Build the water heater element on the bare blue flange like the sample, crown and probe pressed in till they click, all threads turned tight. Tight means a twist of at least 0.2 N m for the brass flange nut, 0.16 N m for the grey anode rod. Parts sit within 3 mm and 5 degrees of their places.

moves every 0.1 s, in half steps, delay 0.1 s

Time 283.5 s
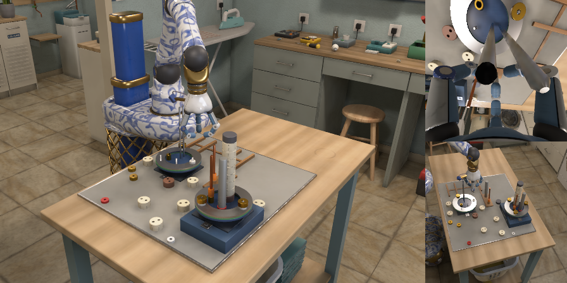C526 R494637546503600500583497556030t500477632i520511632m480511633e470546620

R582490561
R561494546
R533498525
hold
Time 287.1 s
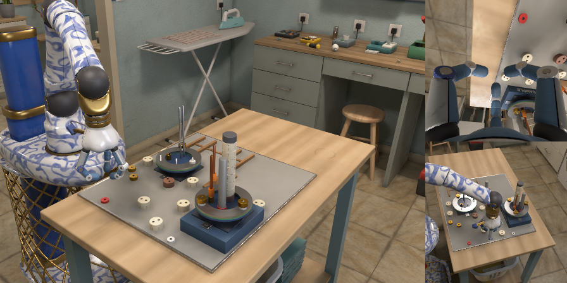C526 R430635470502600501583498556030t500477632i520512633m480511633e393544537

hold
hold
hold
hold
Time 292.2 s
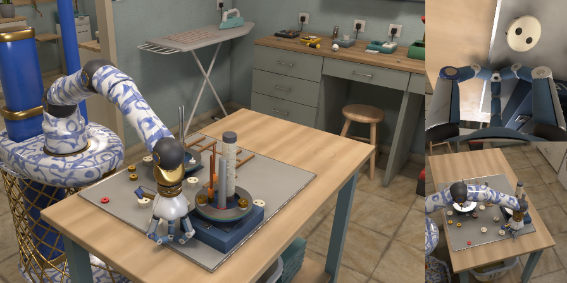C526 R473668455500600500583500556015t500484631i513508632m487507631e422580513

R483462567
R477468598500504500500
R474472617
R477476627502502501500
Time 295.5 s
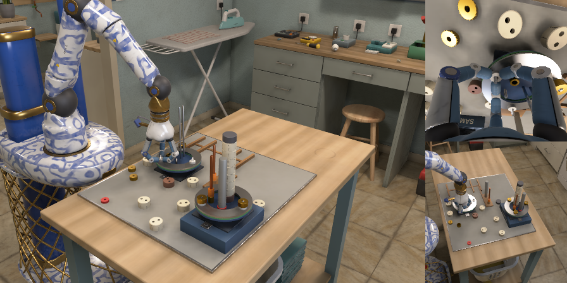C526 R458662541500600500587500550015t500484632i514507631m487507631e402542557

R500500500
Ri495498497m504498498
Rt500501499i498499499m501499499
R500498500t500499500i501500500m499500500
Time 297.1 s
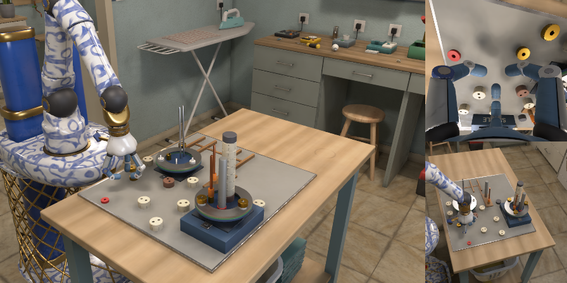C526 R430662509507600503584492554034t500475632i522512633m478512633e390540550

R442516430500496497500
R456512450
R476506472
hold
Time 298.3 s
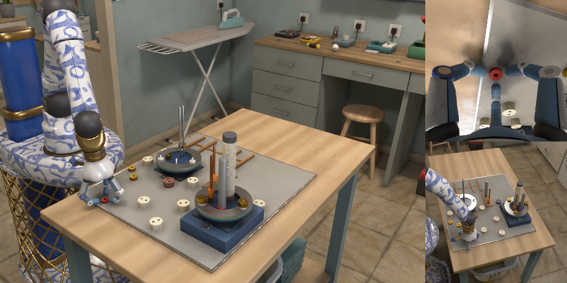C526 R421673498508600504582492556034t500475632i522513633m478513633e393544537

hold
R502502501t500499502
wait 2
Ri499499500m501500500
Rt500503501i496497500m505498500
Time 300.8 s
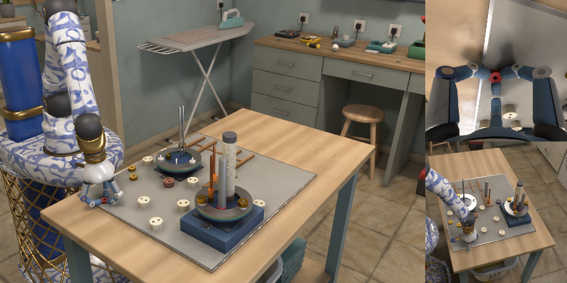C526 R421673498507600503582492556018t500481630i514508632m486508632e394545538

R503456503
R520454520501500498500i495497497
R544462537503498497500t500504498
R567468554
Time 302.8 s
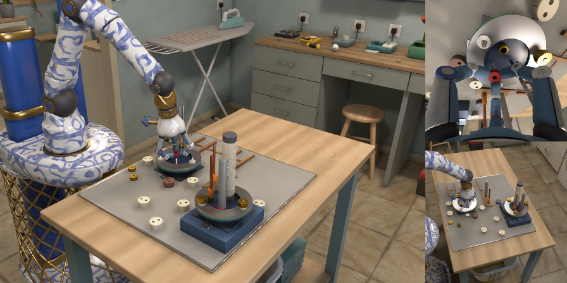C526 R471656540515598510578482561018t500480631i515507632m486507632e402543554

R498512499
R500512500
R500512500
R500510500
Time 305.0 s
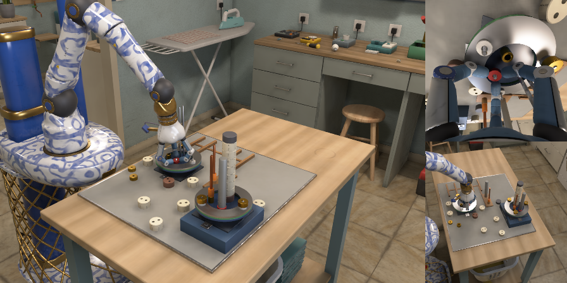C526 R471661540516598509577482561024t500478631i517509632m484509633e405544553

Rt500498500
hold
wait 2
R496480499t500495501i504503501m495503501
R487464497499496502500t500495502i504504501
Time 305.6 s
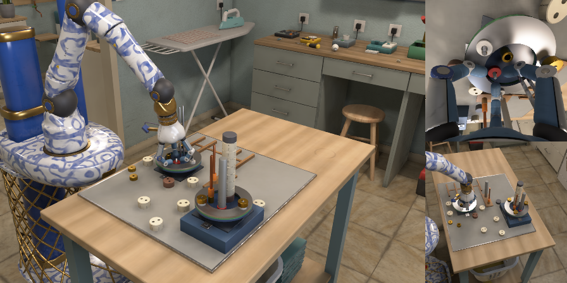C526 R471659540516598509577482561030t500474631i519509632m481510632e403543554

R461464488496482502500t500498502m496503501
R436476480492470504500t500502501m498502500
R417498477489458507500
R409518478488450511500
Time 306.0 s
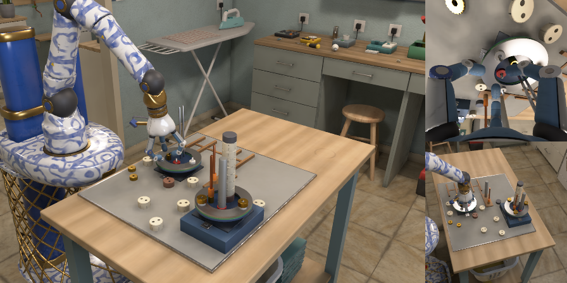C526 R458655536512599506563488576036t500473633i523513633m477513633e394540556

R410536476488446511500
R414544477490448512500
R430538480492458512500
R449528486495468509500
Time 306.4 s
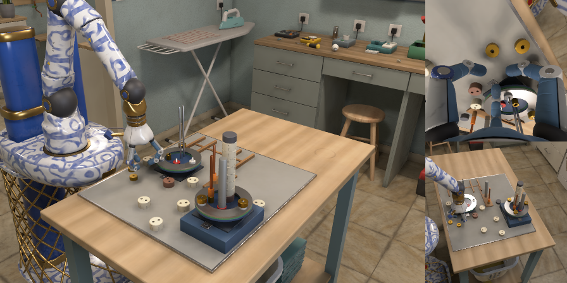C526 R441662532503600502535497594036t500474633i523513633m477513633e391539556

R472516492496482505500
hold
hold
hold
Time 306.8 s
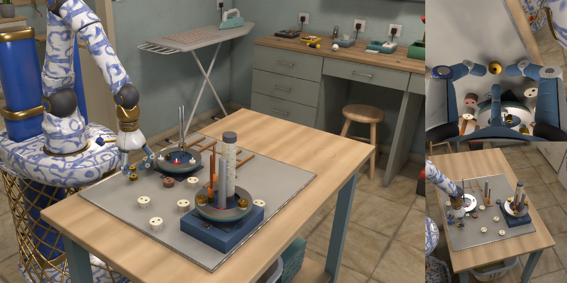C526 R436665530501600500524500597036t500474633i523513633m477513633e391539555

R501522498
R501544496
R501542496
R500526500
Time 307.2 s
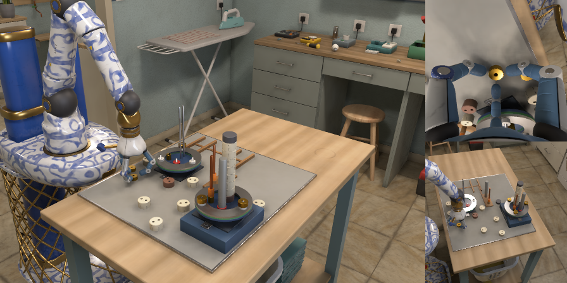C526 R437671530500600500524500597036t500474633i523513633m477513633e395541552

R499512502500500500500
hold
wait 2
Rt500505500i497498500m503498500
R500502500i496498500
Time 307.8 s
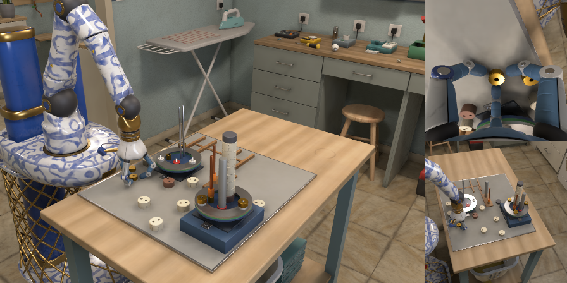C526 R437673530500600500525500597035t500475632i522513632m478513632e398542551

Rm504498500
Rt500503501i496498501m504498501
R499500502i496498501
Rt500503501m504498501
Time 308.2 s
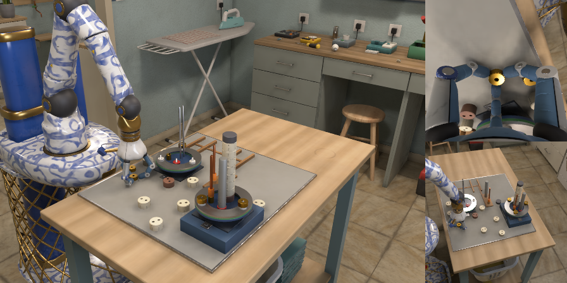C526 R437673530500600500525500597024t500480633i517510632m482510632e398542551

Rt500499500i499500500m501500500
Rt500501499i497498498m503498498
Rt500503497i494497496m505497496
Rt500504497i493496496m506496496
Rm506497497
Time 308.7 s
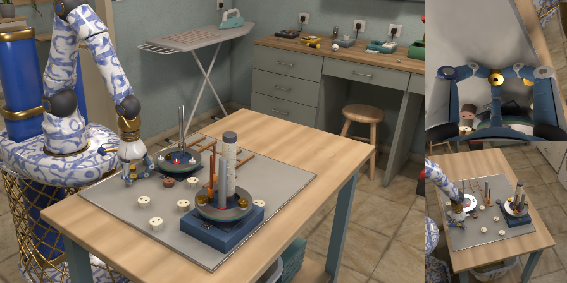C526 R437673530500600500525500597021t500481631i515509632m484509631e398542551

Rt500504498m507497497
hold
Rm506497497
hold
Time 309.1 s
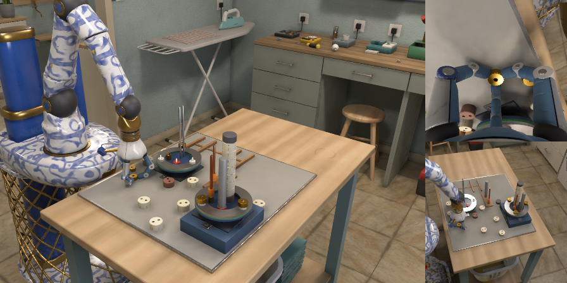C526 R437673530500600500525500597020t500481632i515509632m484509632e398542551

R500490500
R500468500
R507448504500502500500
R524438512500508500500
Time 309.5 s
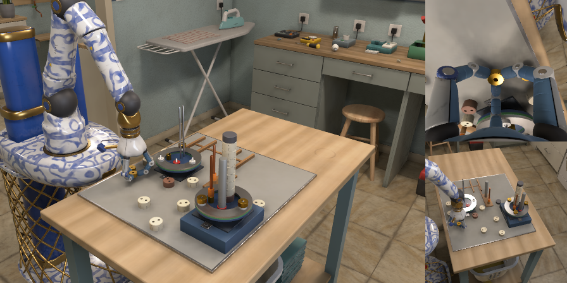C526 R437667530500600500525500597020t500481632i515509632m484509632e393540554

R547438522500512500500
R571444534500516503500
R580454542500518503500
R571470539500516500500
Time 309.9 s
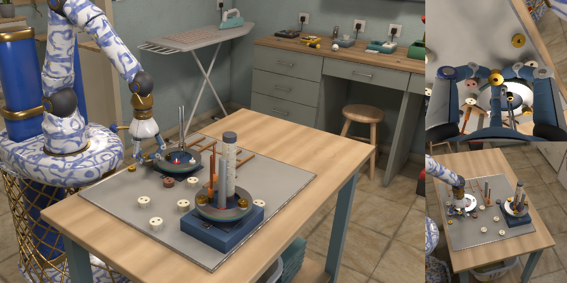C526 R451655537499600500536501593020t500481632i515509632m484509632e393539558

R551486530501512498500
R524496515501506498500
R506498502
hold
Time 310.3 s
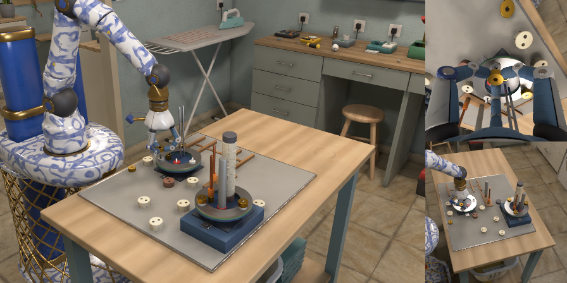C526 R457653541499600500541500591020t500481632i515509632m484509632e396540558

R500500500
R500502500
R500508500
R502512501
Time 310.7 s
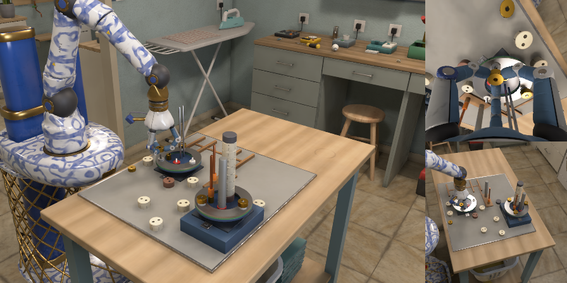C526 R457654541500600500541500591020t500481632i515509632m484509632e396540558

R503512500
R501512498500500497500i494496496m506496497
R498512499
R500508500
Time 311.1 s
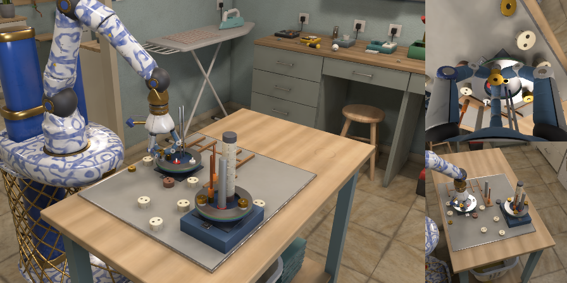C526 R458656541501600500541500591020t500481632i515508632m484508632e398541557

R500504500
hold
hold
R500508500
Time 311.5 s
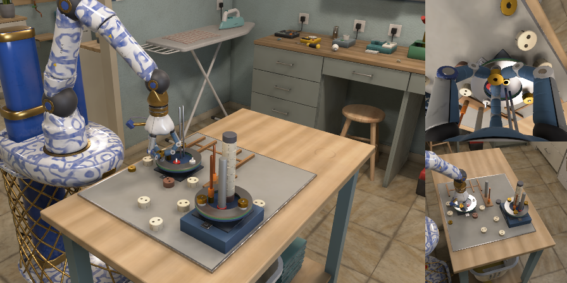C526 R458657541501600500541500591020t500481632i516508632m484508632e398541557

R500514500500506500500t500507497i490493494m510494494
R500510500500538500500t500510494i486491490m514492490
R498502499500574500500
R498500499500588500500t500510495i486492490m512492491
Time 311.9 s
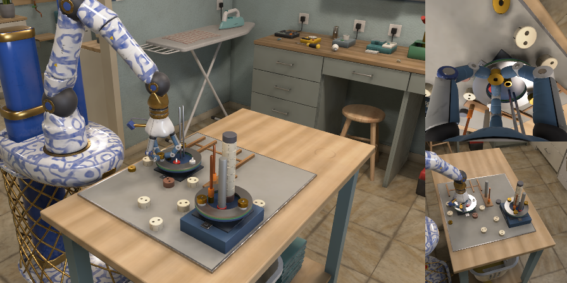C526 R458659541501600500565499576020t500481632i516508632m485509632e399541557

R500500500500586500500t500509495i487492491
R500500500500556500500m511492492
Rt500508495m511493492
Rt500508496i488493492
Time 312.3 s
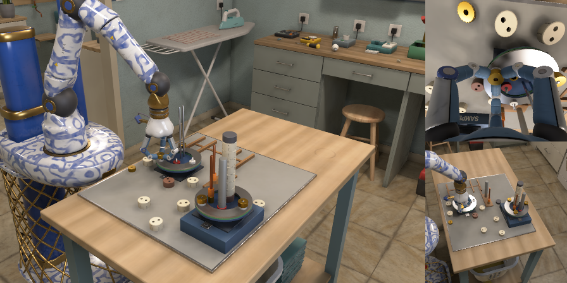C526 R458659541500600500590500543020t500481632i516508632m485508632e400541558

Rm510493493
Rt500506497i491495494m508495495
Rt500502499i497498498m503498498
R497498500498498499500t500499500i501500500m499500500
R497500500497482495500t500498500i501501500m499501500
R498502499493466489500t500498500i502501500m499501500
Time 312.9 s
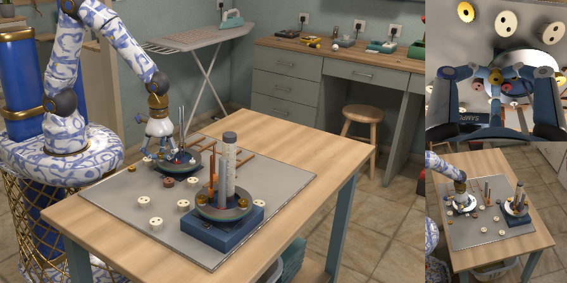C526 R458659541501600499589499546022t500480632i517509632m484509632e399541558

R498502499490460487500t500497500i502501500m499501500
R498502499489462488500t500495500i505503500m495503500
R498502499494476492500i505503500m495503500
hold
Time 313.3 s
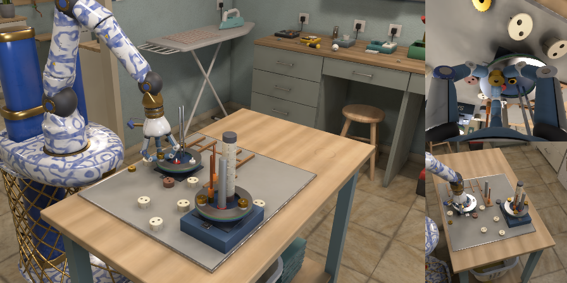C526 R458659541511599494572496569032t500475632i521512632m480512632e395540559

R500498500500500500500
hold
hold
R488500505i499500500
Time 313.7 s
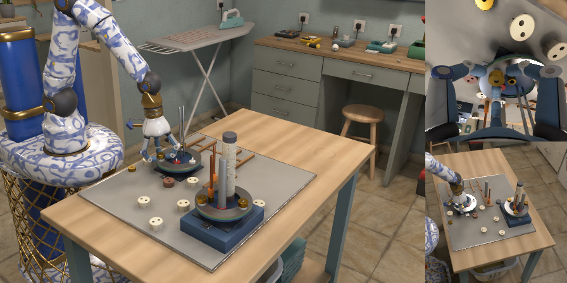C526 R458659541511599494572496569036t500474632i523513632m478513632e395540560

R474500506
R469498490
R472500468500500503500
R488502464m505495498
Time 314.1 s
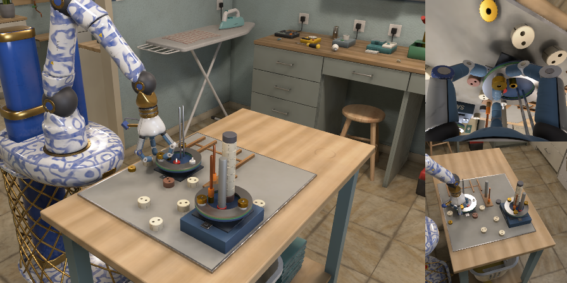C526 R452659538511599494572496569038t500474632i522513632m474515634e392539560

R515500473
R534500494500500500500t500500501m501499500
R538500517
R528498535
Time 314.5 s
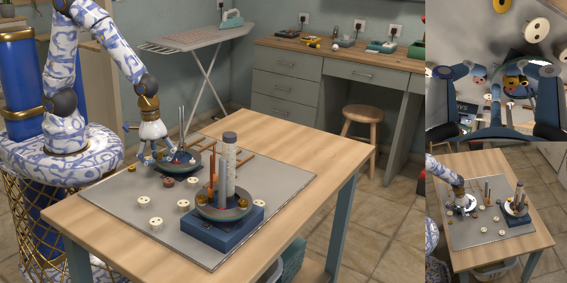C526 R457659537510599495572497570036t500474633i526507632m478512633e396540558

R515500539
R488500524
R465498507i499501500
R462498483
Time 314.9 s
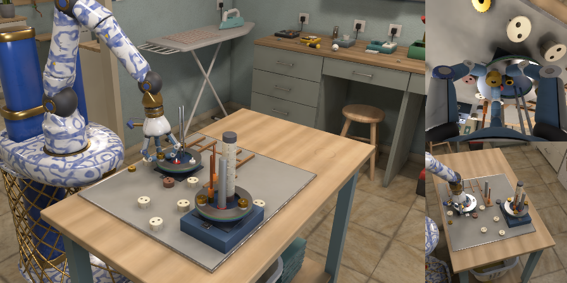C526 R456659542511599494572496570037t500474633i522513633m476514633e393539560

R469500466
R490502463m505495498
R515500473m505497498
R532500496m501499499
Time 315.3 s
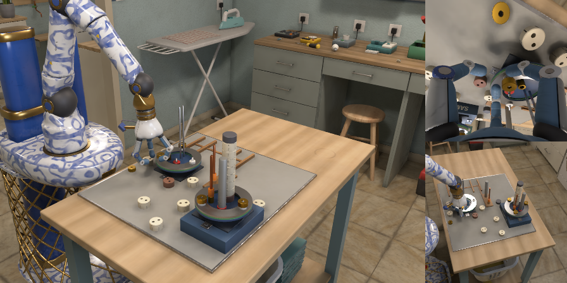C526 R454659535511599494572496569036t500474633i522513633m478513633e393539558

R538500517
R528500532
R513500537i497503500
R486500525i496503499
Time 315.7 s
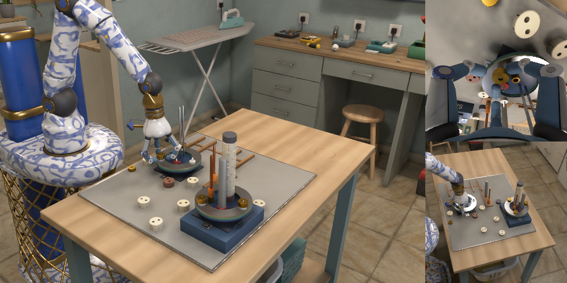C526 R459659541510599494572497570036t500474633i524513633m478513632e396540559

R465498507
R463498482i499501500
R469500466
R488502464m505495498
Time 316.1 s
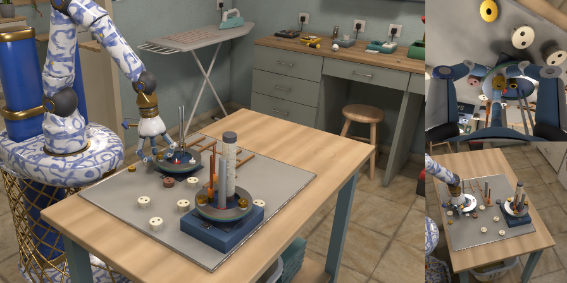C526 R453659539511599494572496570039t500474633i522514632m473516634e392539560

R515500473
R534500494m501499500
R538500517
R528498535m500501500
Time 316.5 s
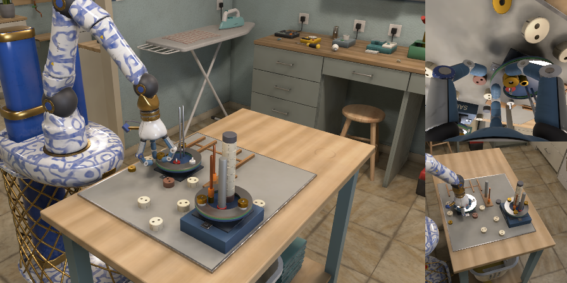C526 R457659537510599495572497570036t500474633i526509632m478512632e396540558

R515500539
R488500524
R465500507
R462498483
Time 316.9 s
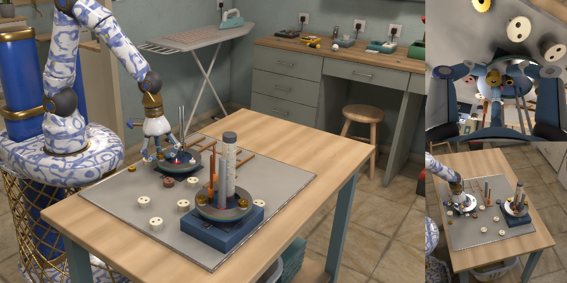C526 R456659542511599494572496570037t500474633i523514633m477515633e393539560

R469500466
R487502463m504494498
R513500472m505495498
R534500494m502498500
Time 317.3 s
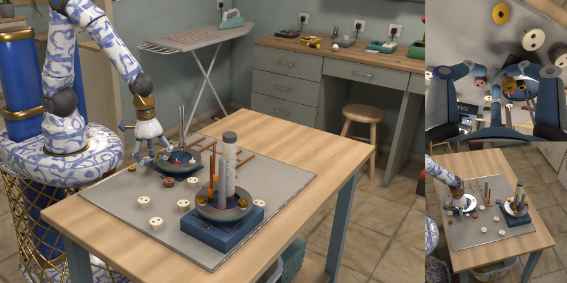C526 R453659535511599494572496569036t500474633i523514633m477513632e393539558

R540500518m501500500
R528498535m500501500
R513500537
R487500525
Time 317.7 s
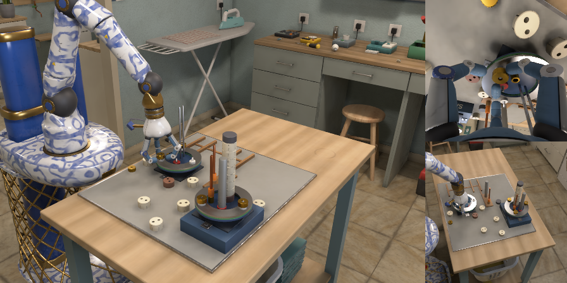C526 R459659541510599494572497570036t500474633i523513633m478513632e396540559

R465498507
R463498482
R469500466
R488502464m504494498
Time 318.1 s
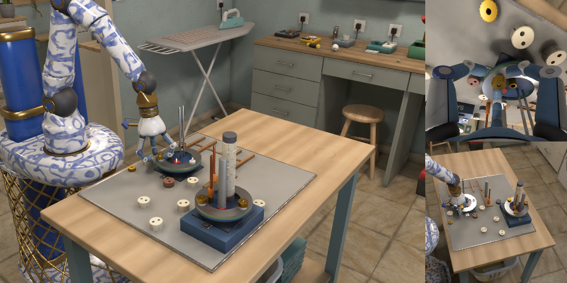C526 R452659538511599494572496570039t500474633i523514633m474516634e391539560

R512500473m505495498
R534500494m501499500
R540500515
R528500535
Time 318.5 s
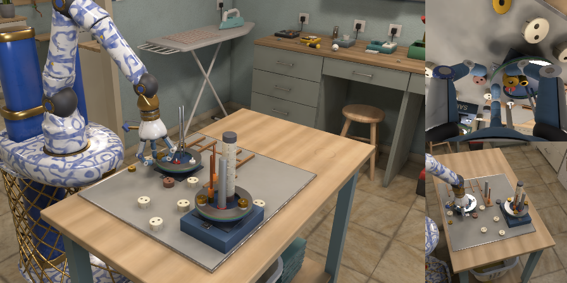C526 R457659537510599495572497570036t500474633i526509632m478512633e395540558

R513500537
R487500525
R465498507
R463498482
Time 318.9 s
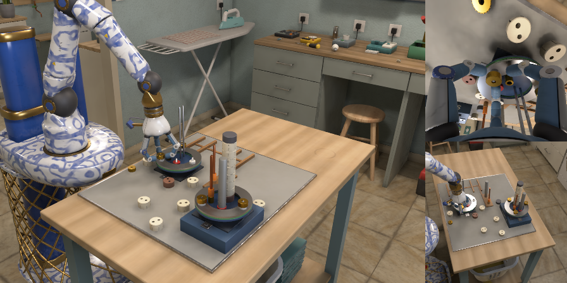C526 R455659542511599494572496570037t500474633i523514633m476515634e393539560

R469500466
R488502464m505495498
R515500473m505496497
R534500494m502499499
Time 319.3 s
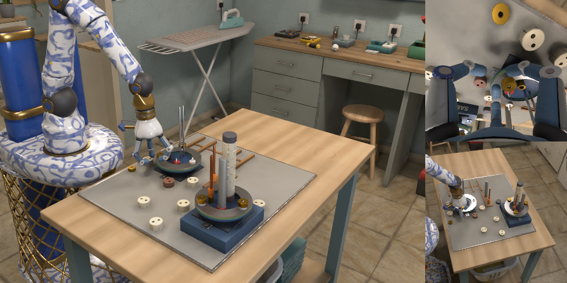C526 R453659535510599494572496569036t500474633i523514633m478513633e393539558

R537500515
R522498527m500501500
R506500526i497502500
R499500517i496502500
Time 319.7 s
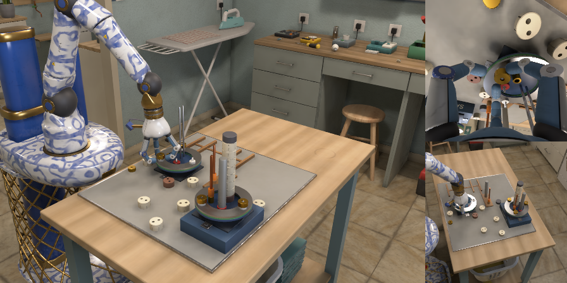C526 R458659540510599494572497570036t500474633i524512633m478513632e395540559

Ri498501500
Ri499501500
hold
R497500500
R486502507
